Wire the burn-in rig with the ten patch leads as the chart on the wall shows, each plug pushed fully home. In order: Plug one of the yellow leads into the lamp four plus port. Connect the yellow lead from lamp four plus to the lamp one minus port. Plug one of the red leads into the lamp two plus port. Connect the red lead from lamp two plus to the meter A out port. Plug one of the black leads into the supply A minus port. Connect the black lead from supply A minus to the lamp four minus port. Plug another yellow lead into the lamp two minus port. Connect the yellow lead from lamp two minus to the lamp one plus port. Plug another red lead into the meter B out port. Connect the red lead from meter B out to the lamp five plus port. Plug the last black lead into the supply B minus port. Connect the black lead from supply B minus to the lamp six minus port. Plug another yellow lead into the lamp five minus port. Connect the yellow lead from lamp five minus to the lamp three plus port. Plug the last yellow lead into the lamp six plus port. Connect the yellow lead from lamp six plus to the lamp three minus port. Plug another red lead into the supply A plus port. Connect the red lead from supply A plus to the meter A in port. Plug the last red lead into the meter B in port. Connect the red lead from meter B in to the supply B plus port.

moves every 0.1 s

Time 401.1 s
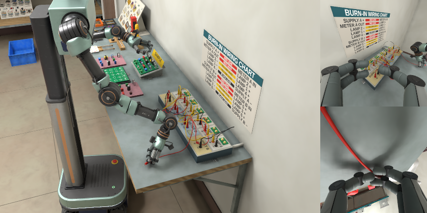C536 R489794540454581464525473407000t500494628i512507629m488499627e444713570 L489717689581533452449500414018t500518629i512483630m488483630e364711730

R498478500t500505497i500493498m500499500
R499480500t500505497
R499485500m500498499
hold
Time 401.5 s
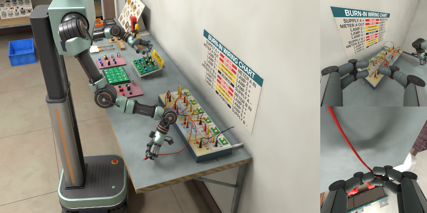C536 R489786540454581464525472407000t500493629i512506630m488500628e440715569 L489717689581533452449501414018t500518629i512483630m488483630e364711730

hold
hold
hold
R503487500
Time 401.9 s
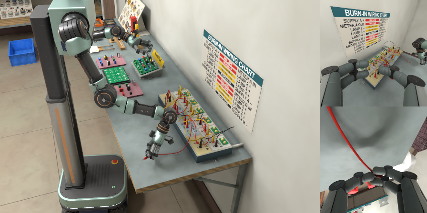C536 R489786540454581464525472407000t500493629i512506630m488500628e440715569 L489717689581533452449500414018t500518629i512483630m488483630e364711730

R508474500
R519467499499500496500
R531465499497499491500
R541468500495497484500
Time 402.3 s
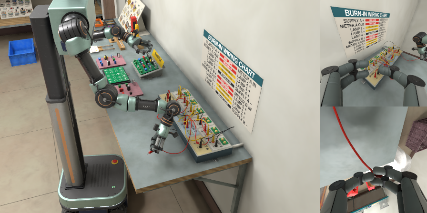C536 R497774540459583462524469408000t500493629i512506630m488500628e442713567 L489717689581533452449501414018t500518629i512483630m488483630e364711730

R546473502494496477500
R549478504495494472500
R549481505498492469500t500507496i500492497
R548483507503492468500t500509495i500491496m500496498
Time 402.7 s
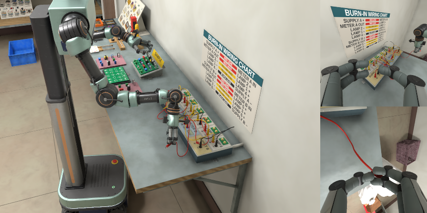C536 R516765541490588454518457412000t500493629i512506630m488500628e441714568 L489717689581533452449500414018t500518629i512483630m488483630e364711730

R543484509508492469500t500510493i500490495m500494497
R540485510514494469500t500512491i500488493m500493495
R533487511519496472500t500513490i500487492m500492495
R528488512523498474500t500515489i500486491m500491494
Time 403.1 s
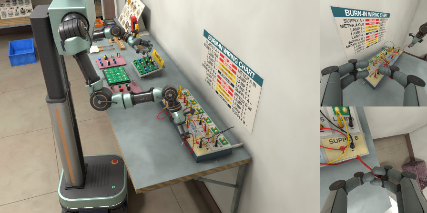C536 R536758545537588471507466406000t500493629i512506631m488499628e436714561 L489717689581533452449500414018t500518629i512483630m488483630e364711730

R524489513525500476500
R519491513526503478500
R516492513528505479500i500485491
R513494514528507480500
